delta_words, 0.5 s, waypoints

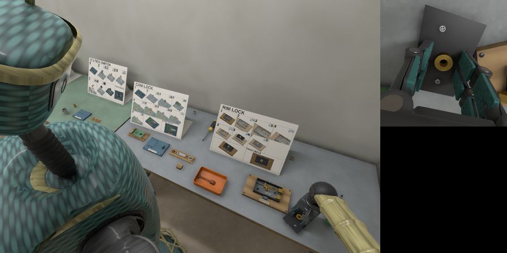R 475 939 337, 0 100 1, -53 -1 85, 42. Base. Camera 976, -2 71 71, 100 3 0

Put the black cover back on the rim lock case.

R near 1 close 26 B500500500
